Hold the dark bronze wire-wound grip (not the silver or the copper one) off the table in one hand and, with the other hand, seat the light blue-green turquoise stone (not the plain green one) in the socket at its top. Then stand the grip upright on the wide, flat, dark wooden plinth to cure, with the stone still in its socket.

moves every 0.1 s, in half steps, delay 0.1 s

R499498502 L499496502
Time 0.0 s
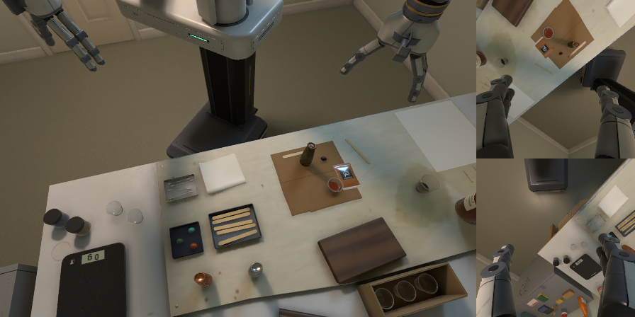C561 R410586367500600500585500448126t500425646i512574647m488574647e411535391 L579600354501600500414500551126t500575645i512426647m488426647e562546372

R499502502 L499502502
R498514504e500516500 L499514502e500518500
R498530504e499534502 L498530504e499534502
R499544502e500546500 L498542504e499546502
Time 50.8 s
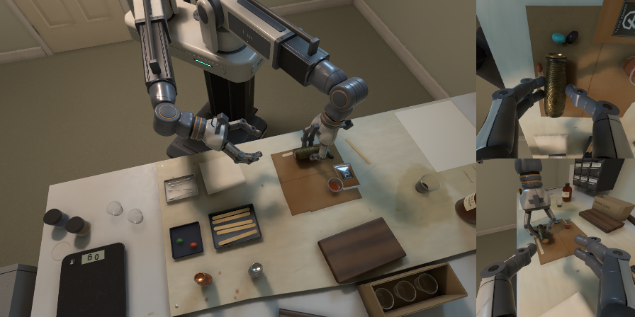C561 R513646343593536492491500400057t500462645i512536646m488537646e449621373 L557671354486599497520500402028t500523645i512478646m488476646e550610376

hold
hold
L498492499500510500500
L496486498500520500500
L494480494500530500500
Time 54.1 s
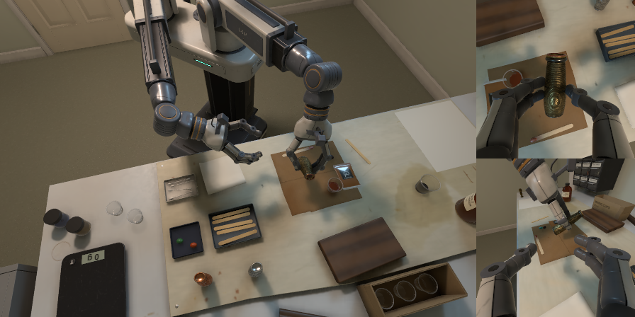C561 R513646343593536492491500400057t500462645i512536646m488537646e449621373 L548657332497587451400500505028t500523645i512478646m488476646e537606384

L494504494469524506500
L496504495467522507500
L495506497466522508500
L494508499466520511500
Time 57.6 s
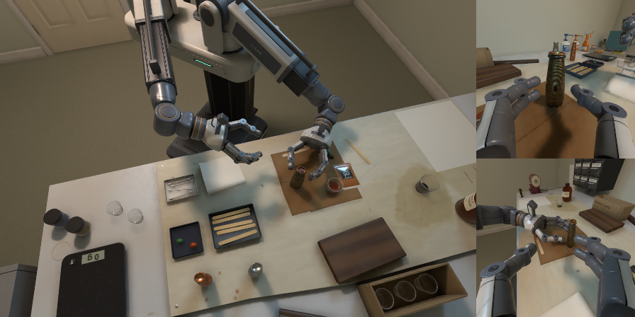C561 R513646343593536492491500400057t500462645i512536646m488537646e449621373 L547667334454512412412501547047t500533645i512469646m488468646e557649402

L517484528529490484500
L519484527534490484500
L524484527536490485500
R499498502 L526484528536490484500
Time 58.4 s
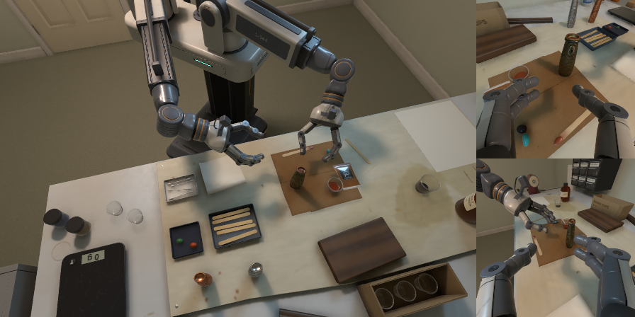C561 R515648342593535489488500401057t500462645i512536646m488537646e450623373 L558663347474561426406500534050t500534645i512467646m488467646e555623407

R525524488498512495500 L529490523536490488500
R527526488498512495500 L528490520536490488500
R527526488498514495500 L528490520535490490500
R527528488498516495500 L526492519537490491500
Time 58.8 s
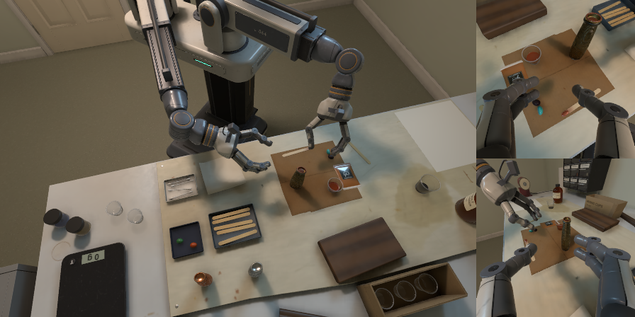C561 R520654339593532481480500402057t500462645i512536646m488537646e455629375 L565662352484580443404500527051t500534645i512467646m488467646e555613403

R528526490497518494500 L525496516537490491500
R526526489497518494500 L523496513537492491500
R527526488498520492500 L519496511539492492500
R527526488498520492500 L518498510539490492500
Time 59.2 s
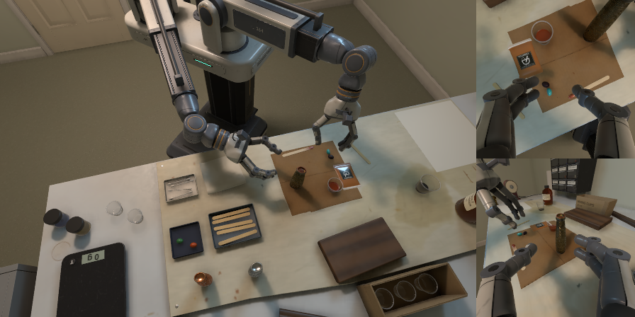C561 R527660336591527469468500405057t500462645i512537646m488537646e461637378 L571662355493594466402500520051t500534645i512467646m488467646e557606395

R523520492497518494500 L514502508536490493500
R516514495497514496500 L509502505535490494500
R508506498499510497500 L504502500532492495500
R502500501 L503502499525494496500
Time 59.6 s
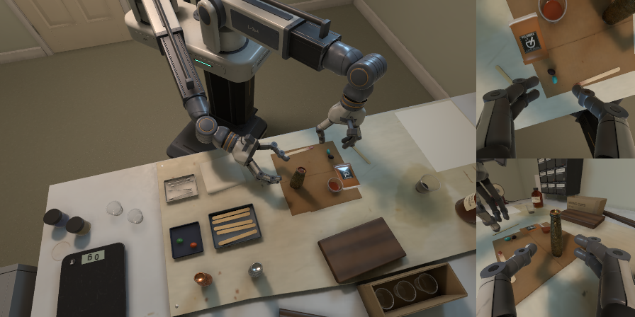C561 R531664334588523458457500410057t500462645i512537646m488537646e467643382 L574663357499600491401500513051t500534645i512467646m488467646e558603383

L499502502514496499500
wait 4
Lm500499500
Lt500506502i500494502m500494502
Lt500515503i500481503m500481503
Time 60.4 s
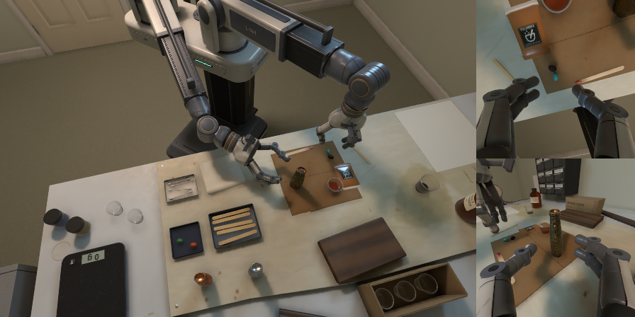C561 R531664334587522457456500410057t500462645i512537646m488537646e467644383 L574663357500600500401499510051t500534645i512467646m488467646e558603376

Lt500532502i500473502m500473502
Lt500534498i500467498m500467498
Lt500523497
Lt500511497m500487497
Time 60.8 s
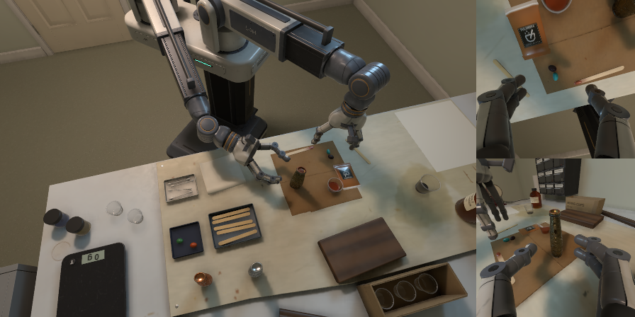C561 R531664334588522457456500410057t500462645i512537646m488537646e467644383 L574663357499600500401499510096t500558649i512445650m488445650e558603376

Lt500504499i500495499
hold
R500498500t500504500i500496500m500496500 Lt500496500i500504500m500504500
R508500498t500505500i500495500m500495500 L500498500t500488500i500512500m500512500
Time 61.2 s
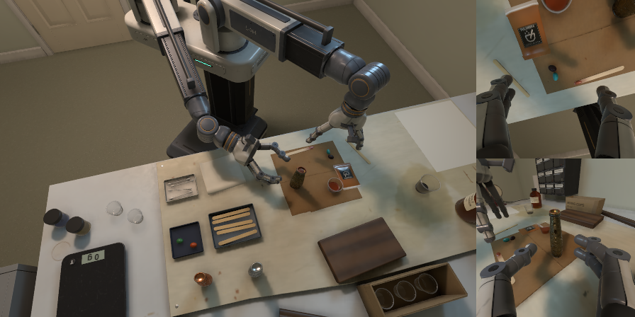C561 R531664334588522457456500410057t500462645i512537646m488537646e467644383 L574663357500600500401499510126t500575646i512426647m488427647e558603376

R517502494m500495500 L500500500i500511500m500512500
R525502488500498500500t500506499i500496499m500495499 L499502502500498500500t500490499i500511499m500511499
R526504487t500500501i500499500m500499500 L499502502t500493500i500511500m500511500
R528504486t500500501 L499502502500496500500t500494500i500511500m500512500
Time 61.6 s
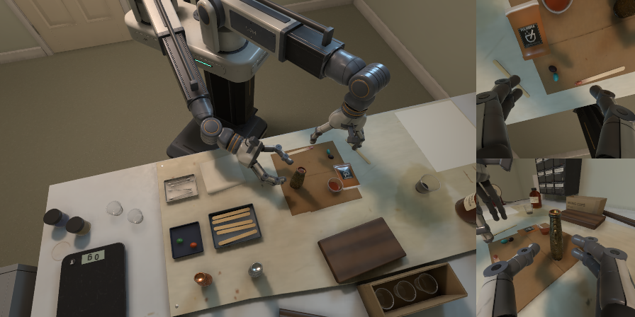C561 R535665333588523458456501410047t500468645i512532646m488532646e470645381 L574664357499600500400499510105t500562646i512439647m488440647e558604376

R527504488498498499500 L501502503t500495500i500512500m500512500
R526504489 L501502503t500494500i500511498m500512496
R521504491 L500502500498498499500t500493500i500512493m500512491
R516502493 L500502500498496499500t500491500i500512487m500513485
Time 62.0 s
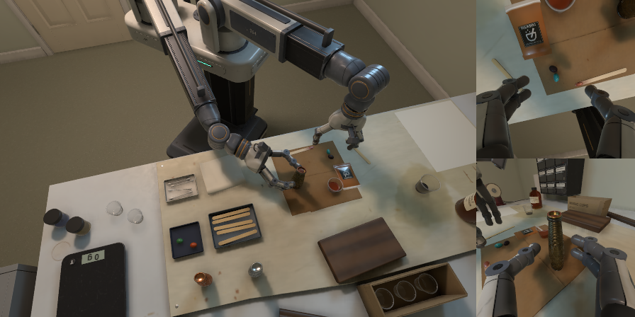C561 R541667330588522459458500409047t500468646i512532646m488532646e475646377 L574665357499600500400499508083t500555646i512454646m488455646e558605376

R509500496 L499504502t500491497i500512486m500511488
R505498498 L501504503501498498500t500491493i500510491m500510493
L501502503501498498500t500491490i500503496m500503498
L499502502500496500500t500487486i500503499m500504499
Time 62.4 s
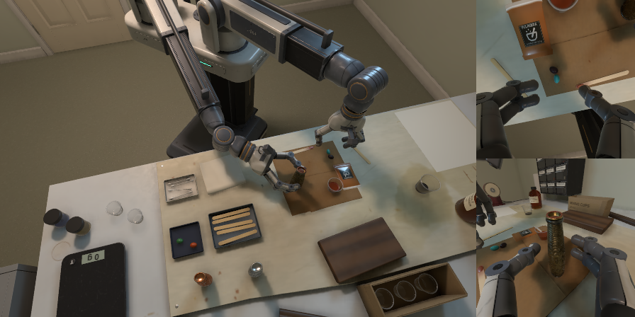C561 R543667328588522459458500409047t500468646i512532646m488532646e478647376 L575666357500600500400500506056t500543643i512470632m488471631e558606376

L499502502t500489490i500504500m500502500
L500502500500498500500t500492494
L500502500500498500500t500499502i500501500m500501500
L500502500t500502504i500503499m500504499
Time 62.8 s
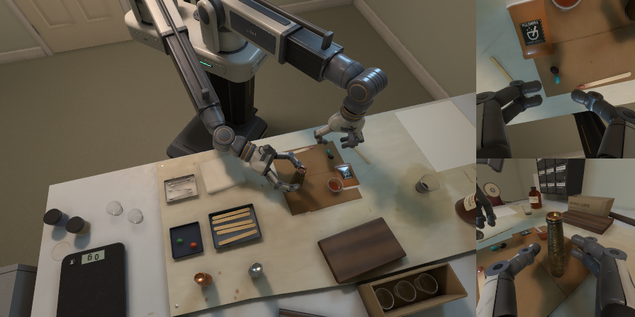C561 R543667328588522459458500409047t500468646i512532646m488532646e478647376 L575667357500600500400500504039t500530630i512474631m488474631e558607376

L501502503500498500500t500501500i500501500m500501500
L501502503500496500500t500499497
L499502502i500499500m500498500
L500502500498498499500t500497499m500499500
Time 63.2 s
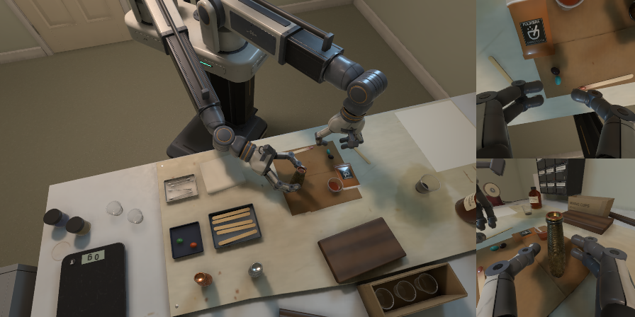C561 R543667328588522459458500409047t500468646i512532646m488532646e478647376 L575668357500600500400500502038t500530631i512475631m488476630e559608376

L500504500498498499500t500497500
L499504502500496500500
L499502502
L501502503500498500500
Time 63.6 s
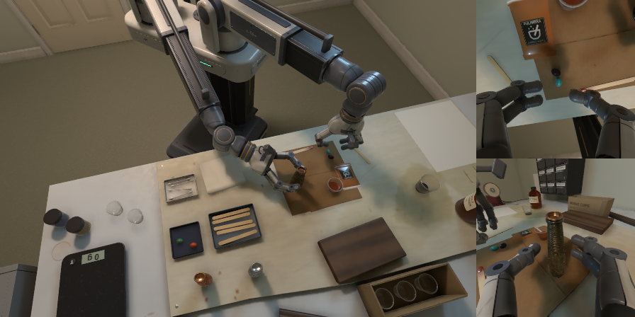C561 R543667328588522459458500409047t500468646i512532646m488532646e478647376 L575670357500600500400500500035t500527630i512474630m488475630e559609376

L502504501
L500516500500498500500
L499528502
L499532502
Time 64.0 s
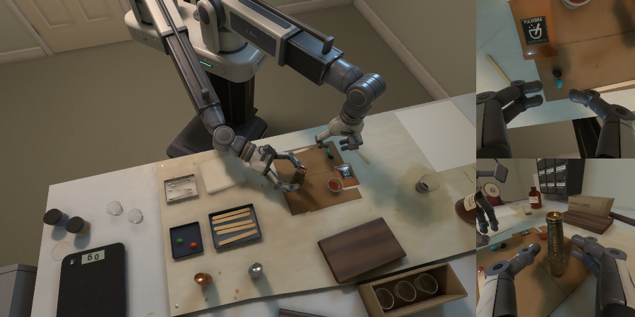C561 R543667328588522459458500409047t500468646i512532646m488532646e478647376 L576672357500600500400500499035t500527630i512474630m488475630e559610376

L499530502
L499524502
L499518502
L499512502
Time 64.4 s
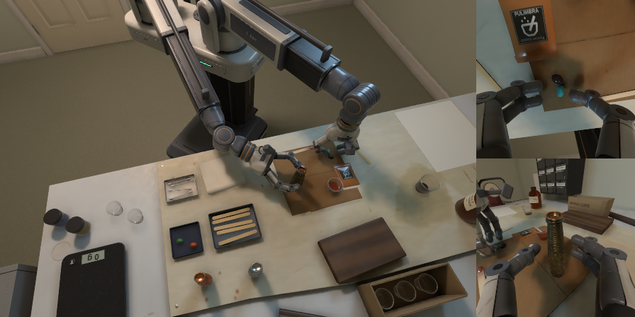C561 R543667328588522459458500409047t500468646i512532646m488532646e478647376 L576679357500600500400500499035t500527630i512474630m488475630e559616376

L499508502
hold
hold
hold
